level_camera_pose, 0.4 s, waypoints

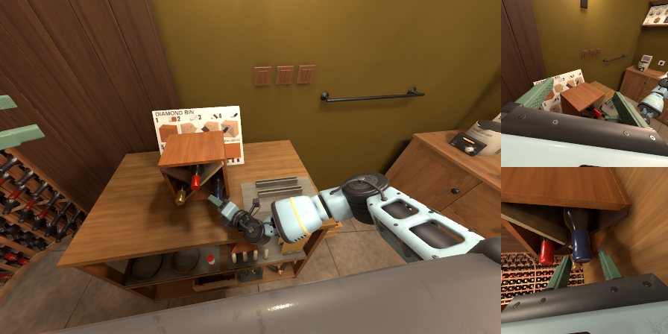R -132 528 371, -74 19 65, 32 94 9, 50. L -401 132 267, 56 11 82, 80 18 -57, 110. Base. Camera 616, 0 68 73, 100 0 0
R467632343426519565532594509050 L400533317556511582580518443110 B500500500

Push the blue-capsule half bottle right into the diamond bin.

R468632334
